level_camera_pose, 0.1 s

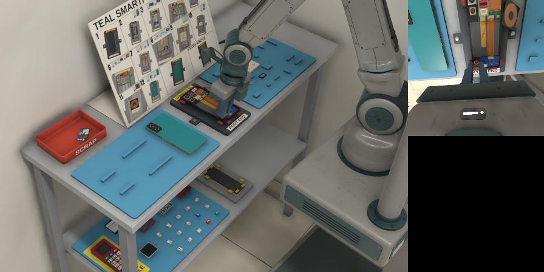R 93 1084 1239, -10 99 8, 62 0 78, 12. Base. Camera 1134, 3 69 72, 100 -4 0
R523771560490599508562500578012 B500500500

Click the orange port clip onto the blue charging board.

R526772564490599509562500578009
